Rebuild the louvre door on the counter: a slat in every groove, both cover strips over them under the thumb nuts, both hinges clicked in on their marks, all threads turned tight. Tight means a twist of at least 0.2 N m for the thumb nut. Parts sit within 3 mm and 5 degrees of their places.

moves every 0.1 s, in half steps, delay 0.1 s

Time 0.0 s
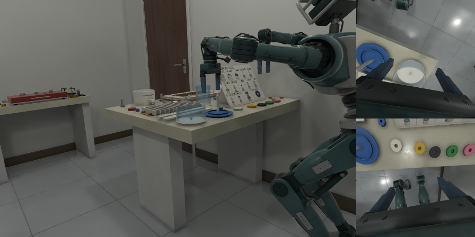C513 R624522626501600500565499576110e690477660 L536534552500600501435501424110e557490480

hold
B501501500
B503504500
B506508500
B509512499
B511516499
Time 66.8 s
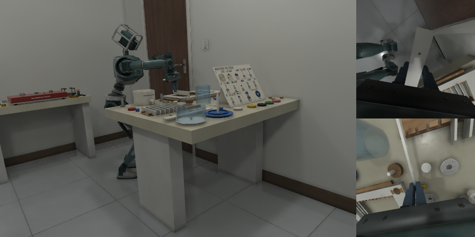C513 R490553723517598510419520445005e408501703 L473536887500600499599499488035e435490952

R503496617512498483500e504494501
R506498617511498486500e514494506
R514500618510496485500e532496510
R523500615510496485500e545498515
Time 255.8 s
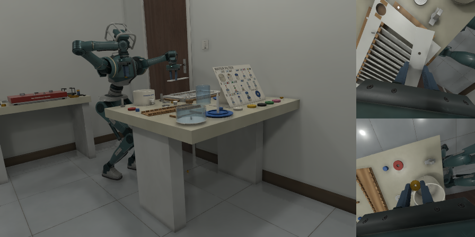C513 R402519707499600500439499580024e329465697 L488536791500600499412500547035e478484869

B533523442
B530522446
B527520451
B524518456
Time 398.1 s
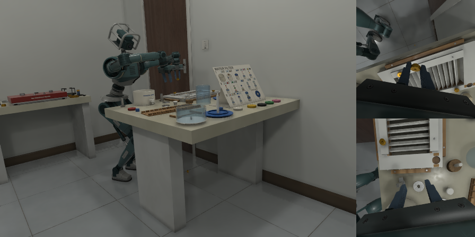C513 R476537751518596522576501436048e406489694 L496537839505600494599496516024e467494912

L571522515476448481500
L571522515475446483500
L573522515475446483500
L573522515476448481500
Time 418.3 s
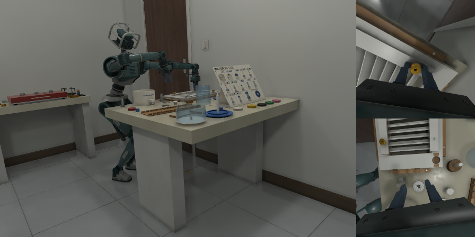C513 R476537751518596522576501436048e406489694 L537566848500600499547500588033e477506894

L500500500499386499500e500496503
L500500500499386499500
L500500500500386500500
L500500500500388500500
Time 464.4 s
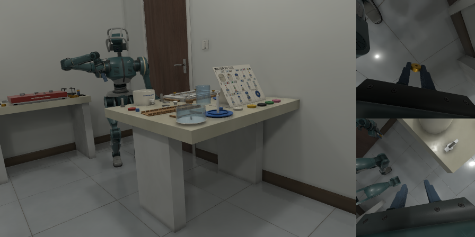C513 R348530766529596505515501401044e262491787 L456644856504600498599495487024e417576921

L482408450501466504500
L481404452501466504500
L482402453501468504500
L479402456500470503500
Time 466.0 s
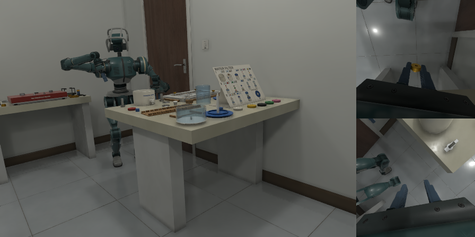C513 R348530766529596505515501401044e262491787 L443584830500600500590500543024e460561898

L478398471501484501500e569404430
L478396471500482500500e553402428
L476398470499482501500e539406431
L476400462499482501500e526406427
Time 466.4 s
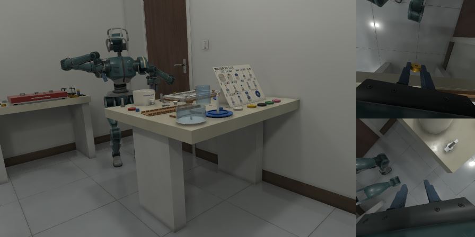C513 R348530766529596505515501401044e262491787 L439563824500600500584500555024e475541884

L476404453501480501500e514408425
L477408442500480500500e502408425
L477416433499478501500e494410431
L480428425499478501500e485406433
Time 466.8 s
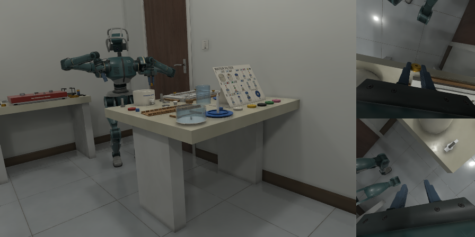C513 R348530766529596505515501401044e262491787 L434543814499600500575500566024e478522869

L484438423500478500500e481410443
L488454436499482499500e481424457
Re500498500 L491470456497488500500e486444477
L495486477e493470490
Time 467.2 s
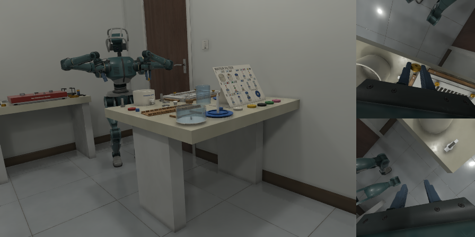C513 R348530766529596505515501401044e262491787 L430532800499600500565500576024e474504856

hold
L500498500500500500500
L500498500
hold
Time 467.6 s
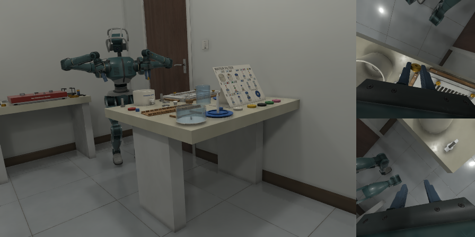C513 R348530766529596505515501401044e262491787 L430530798499600500564501577024e473500855

B504501503
B513503510
B524506520
B536509530
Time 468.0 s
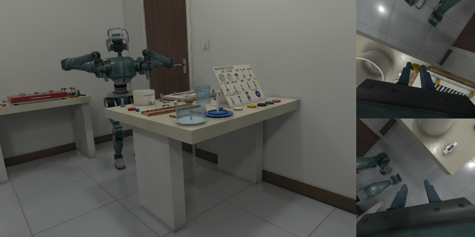C513 R352530764529596505517500401044e265491785 L433530797499600499563501578024e475500855

B546512539
B554515545
B559517550
B563518554
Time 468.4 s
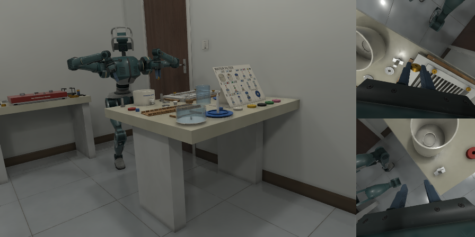C513 R380530749528596509528501404044e288491762 L456530791499600500553501585024e489500854

B566518556
B565518555
B562517553
B558516549
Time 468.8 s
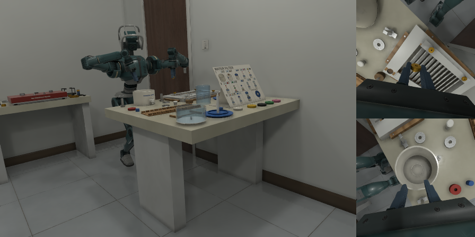C513 R420530734526596513543501410044e327491733 L489530788499600500539501592024e512500855

B551514543
B543512536
B533509529
B522505519
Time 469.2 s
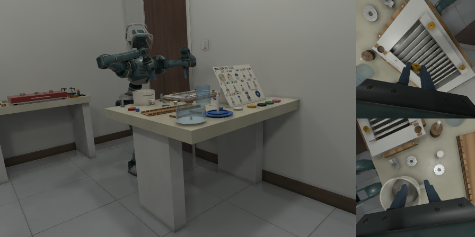C513 R452530727524596516554501416044e362491714 L514531790499600499528501596024e529500859

B510502509
hold
hold
hold
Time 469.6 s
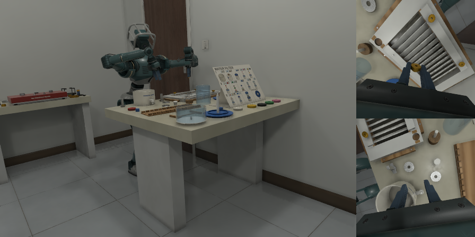C513 R458530727524596517556501417044e372491709 L519530790499600499525501597024e534500860

hold
hold
R503492509494494497500 L493496493500500506500
R507484518489488494500 L485490487500498511500e497488489
R514470534479478490500 L471484476498496521500e496476484
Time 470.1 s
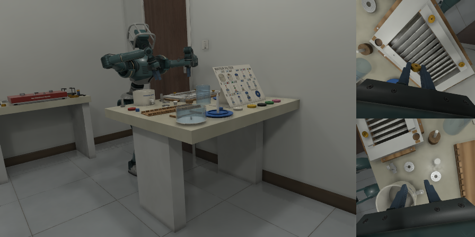C513 R458529727524596516557499418044e372491709 L518530790498600499525501597024e534500860

R518458547470468484500 L461476466495494530500e495474480
R522446557465462481500 L454472458494494534500e493480473
R522446560463460480500 L450470457494494537500e493492473
R525444563463460480500 L450468457495492538500
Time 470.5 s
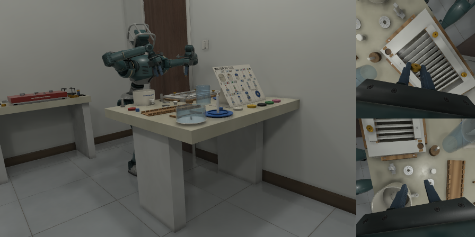C513 R462521736532595503572478434044e376486710 L511526783479598497521508597024e533495856

R525444563463460480500 L451468456495492538500
R525442563463458480500 L451468456495494538500
R525442563462458478500 L451468456495494538500
R526442564462460478500 L451468456495494538500
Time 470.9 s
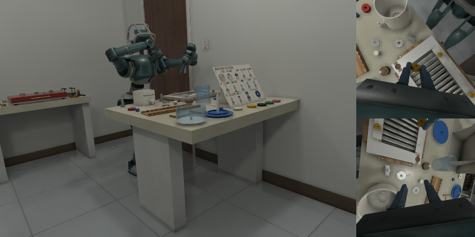C513 R467509749547588490582453466044e383478711 L500519774453588492513515598024e531497849

R528446563463462480500 L452468457497494537500
R532462553468466484500 L457470461497494534500
R536482540475472488500 L465474467497494528500
R532502522486482491500e524492507 L476482476497496520500
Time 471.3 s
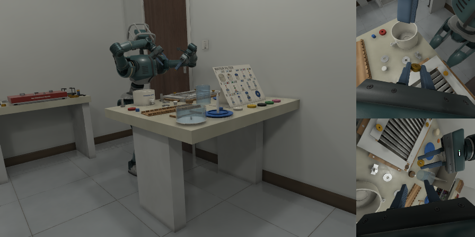C513 R473498761562577483578437504044e391470715 L491512765432573488504520598024e528500842

R524512507 L485488484497498514500
R513512499499498499500 L490494493
L494498497500498503500
R501502499
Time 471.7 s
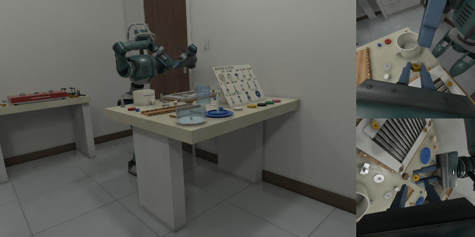C513 R479500764566573483575435515044e395470716 L487509762425564485500522598024e527503839

L500500500500500500500
hold
hold
hold
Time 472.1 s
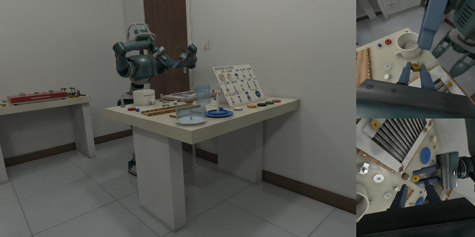C513 R479500764566573484575435514044e395470716 L487509761425564485499522598024e527503839

hold
R509510497500500500494
R518520496
R528530492
R531534492
R528530492
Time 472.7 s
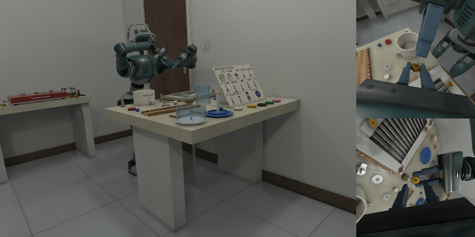C513 R482504763566573483575435514038e397472715 L487509762425564485499522598024e527503839

R523526495
R518520496
R516516496
R510510496
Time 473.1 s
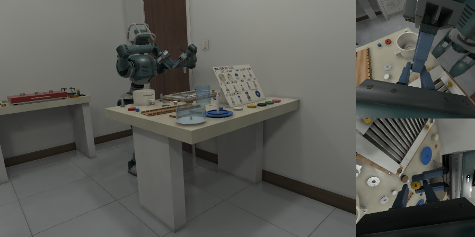C513 R487509762566573484575435515038e401475715 L487509762425564485499522598024e527503839

R504504499
hold
hold
R500500500499500499462
hold
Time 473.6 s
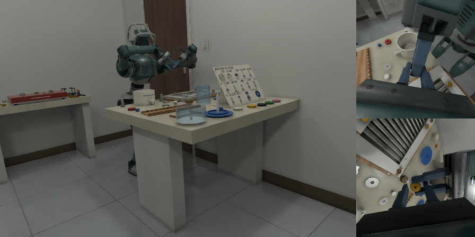C513 R489511761566573484575435515038e402475715 L487509762425564485499522598024e527503839

hold
hold
hold
hold
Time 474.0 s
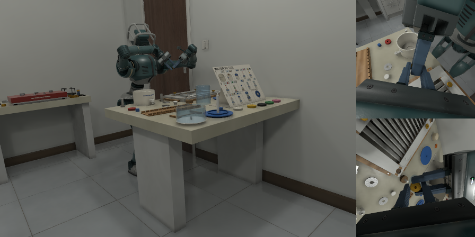C513 R489511761567572483574435515025e402475715 L487509761425564485499522598024e527503839

hold
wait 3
L500500500500500500512
hold
hold
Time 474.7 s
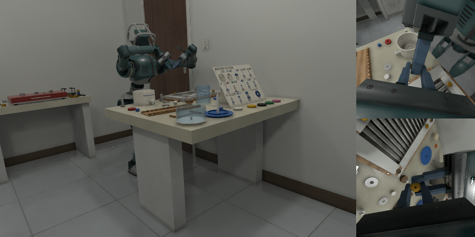C513 R489511761567573483574435515024e402475715 L487509761425564485499522598030e527503839

hold
L507494501
L517484503
L531472506
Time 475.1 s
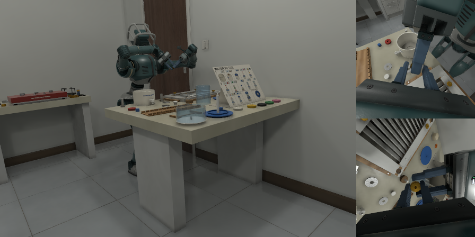C513 R489511761567573483574435515024e402475715 L488508762425564485499522598036e527502839

L542462509
L544460508
L534470506
L520482503
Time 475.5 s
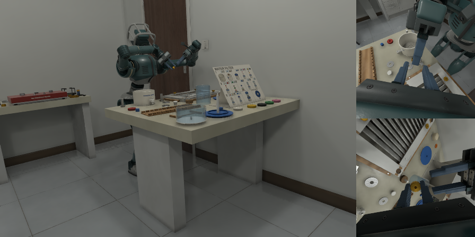C513 R489511761567573483574435515024e402475715 L496501763425564485499522598036e527498839

L510492502
L504496501
hold
hold
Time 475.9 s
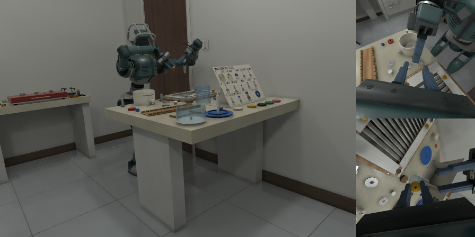C513 R489511761567573483574435515024e402475715 L498499764425564485499522598036e527496839

hold
R506508500501498504500 L503508509501500496500
R514518503501494510500 L508518520503500489500
R527536505500488517500 L517534540504500479500e518496541
R537548506498482524500 L526548555505500470500
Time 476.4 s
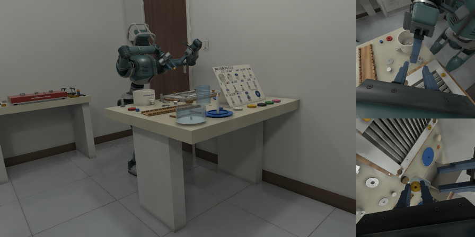C513 R491513762564576485577438517024e404476715 L499502766429569486500521598036e528496840

R542556506497478528500 L532554567506500466500
R545556506498476530500 L532558570506500463500
R544558505498476530500 L533558571508502462500
R542558506498478530500 L533556571508502462500
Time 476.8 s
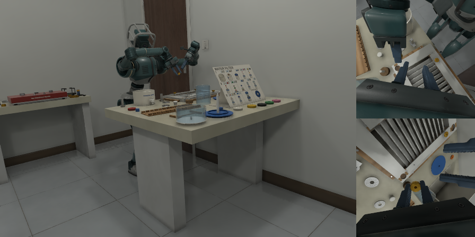C513 R499525763548587493584456530024e414480718 L505513780448585489505516599036e532497854

R544558505497478531500 L533556571508500462500
R545558506497476531500 L533556571508500462500
R544556505498476530500 L535554573509500463500
R544558505498478530500 L533552571509500463500
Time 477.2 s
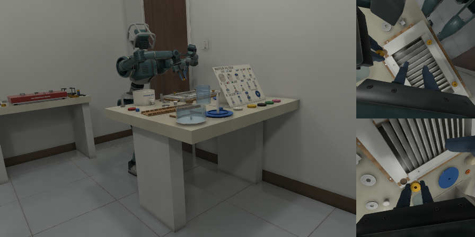C513 R509537764528596498586476546024e428485724 L512525795473596494509509599036e535498867

R545560503498478530500 L530546563507500468500
R542562503497478528500 L525538551505502473500e497498545
R535564502497480525500e557534564 L517526537504502482500
R527564502498484518500 L511516526503500489500
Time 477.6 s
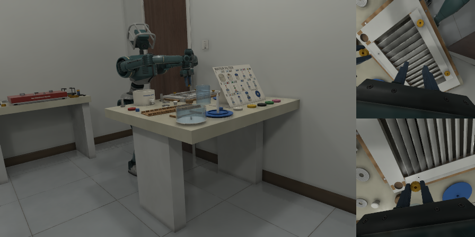C513 R517550765506600500580495559024e442492736 L518535807495600498510502599036e535499879

R517552500498492510500 L507508513501500493500
R507538499
R501518499
R500508497500500500500 L500500500
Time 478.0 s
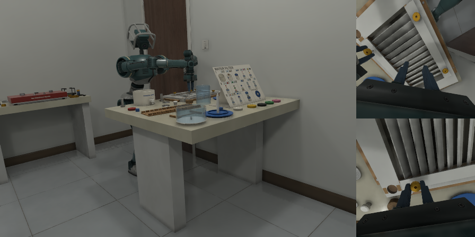C513 R520560765499600499577501563024e449498744 L519536810499600499510501599036e534499882

hold
R500500500
hold
hold
hold
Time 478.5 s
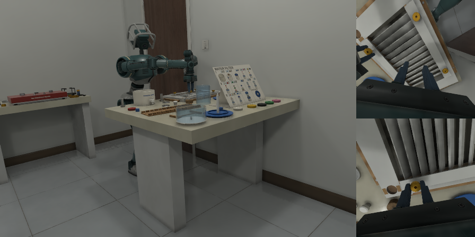C513 R520561765499600499577501564024e449498744 L519536810499600499510501599036e534499882

R504504496
R507510493
R509516492501498499500
R507518493
R503518497
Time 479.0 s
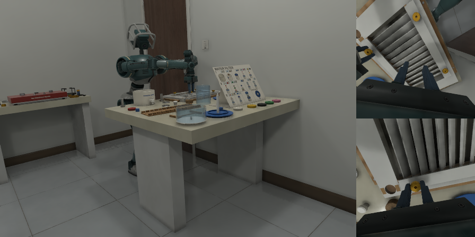C513 R521562764499600500577501564024e449500745 L519536810499600499510501599036e534499882

R501514501
R500510500
R500508500
R500506500
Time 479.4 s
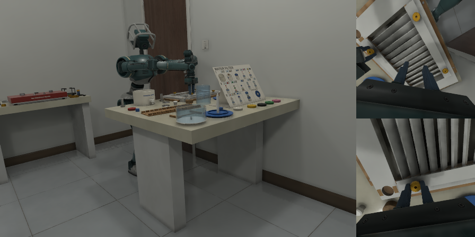C513 R522565763500600500577500564024e450501745 L519536810499600499510501599036e534499882

hold
hold
R500500500500528500500
R500500500500558500500
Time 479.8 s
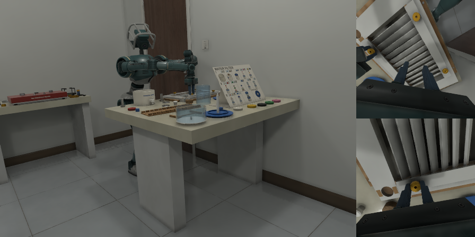C513 R522566763500600500577501564024e450502745 L519536810499600499510501599036e534499882

R500500500500582500500
R500500500500594500500
R500500500500602500500
R500500500500602500500
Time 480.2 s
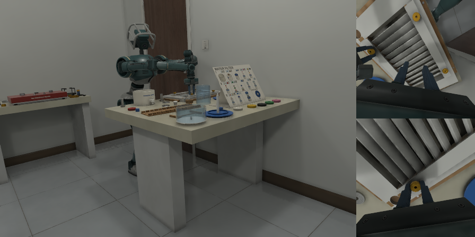C513 R522566763500600499599500517024e450501745 L519536810499600499510501599036e534499882

R500500500500602500500
R500500500500600500500
R501500501501588501500
R501500501501568501510
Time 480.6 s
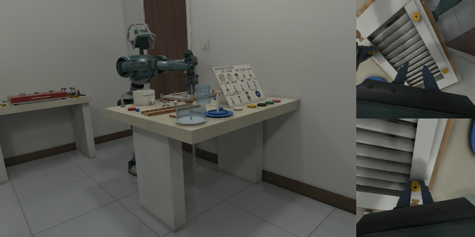C513 R522566763500600499584500446024e450501745 L519536810499600499510501599036e534499882

R500500500500514500509
R500500500500456500500
R500500500500416500500
R500500500500398500500
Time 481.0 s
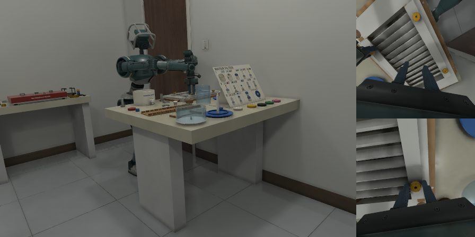C513 R522566763500600499577500436033e450501745 L519536810499600499510501599036e534499882

R500500500500390500500
R499500499500390500500
R500500500500390500500
R500500500500390500500
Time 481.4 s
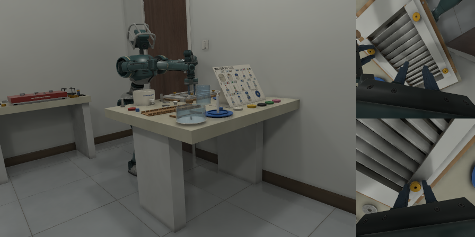C513 R522566763500600499600500506033e450501745 L519536810499600499510501599036e534499882

R500500500500390500500
R500500500499390499500
R501500499499392499500
R500500500500390500500
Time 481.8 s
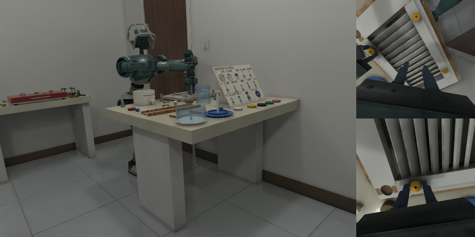C513 R522566763500600499566501575033e450502745 L519536810499600499510501599036e534499882

R500500500500390500500
R500500500500390500500
R500500500500392500500
R500500500500392500500
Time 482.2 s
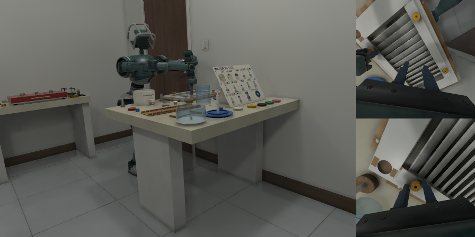C513 R522566763500600499493500600033e450503745 L519536810499600499510501599036e534499882

R500500500500390500500
R500500500500390500500
R500500500500390500500
R500500500499390499500
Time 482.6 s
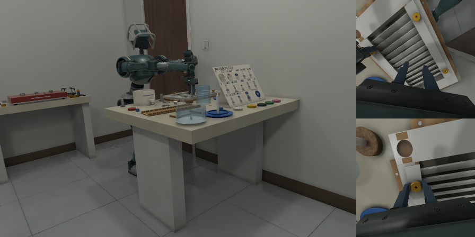C513 R522566763499600500425500566033e450503745 L519536810499600499510501599036e534499882

R500500500499390499500
R500500500500390500500
R500500500500390500500
R500500500500390500500
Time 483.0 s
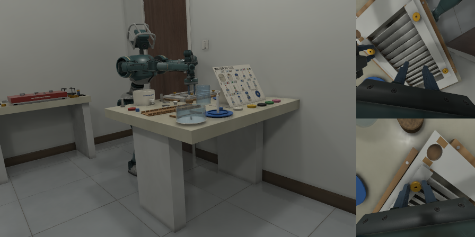C513 R522566763500600499400500493033e450504745 L519536810499600499510501599036e534499882

R500500500500390500500
R500500500500394500500
R500500500500404500500
R500500500499420499500
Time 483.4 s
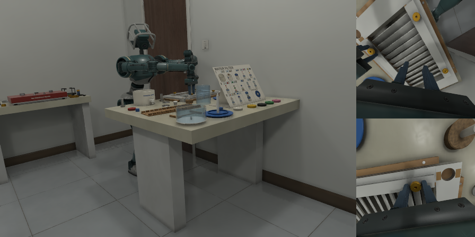C513 R522566763500600500434500425033e450504745 L519536810499600499510501599036e534499882

R500500500499452499500
hold
hold
hold
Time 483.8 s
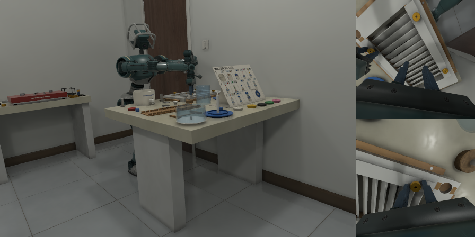C513 R522566763500600499467500406033e449504745 L519536810499600499510501599036e534499882

R500500500501532501467
R500500500501564501500
R500500500500588500500
R500500500500602500500
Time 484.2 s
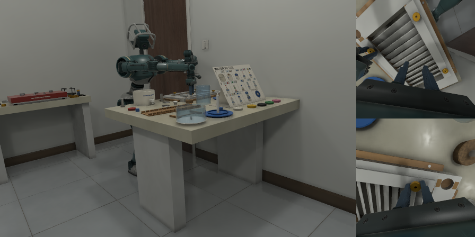C513 R522566763500600500448500415026e449504745 L519536810499600499510501599036e534499882

R500502500500608500500
R500502500500610500500
R500502500500610500500
R500502500501610501500
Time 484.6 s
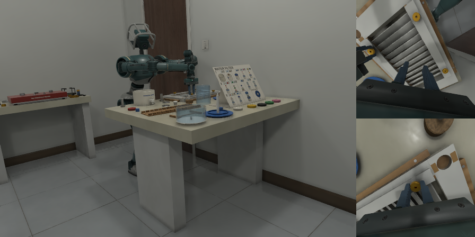C513 R522566763500600499404500473025e449504745 L519536810499600499510501599036e534499882

R500502500501610501500
R500502500500610500500
R500502500500610500500
R500502500501610501500
